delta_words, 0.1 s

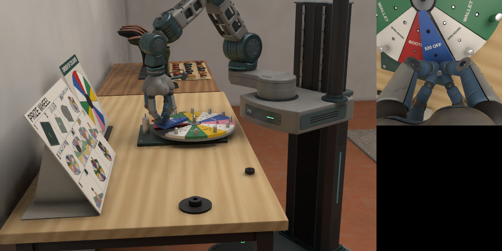R -107 461 1566, 5 99 11, -46 12 -88, 7, tips 0 -13 156, 13 0 157, 0 13 157, -12 0 157. Base. Camera 552, -1 30 95, 100 3 0

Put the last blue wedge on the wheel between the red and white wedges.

R right 0 tipaway 0 close 7t500512493i479500487m500481488r521500487 B500500500
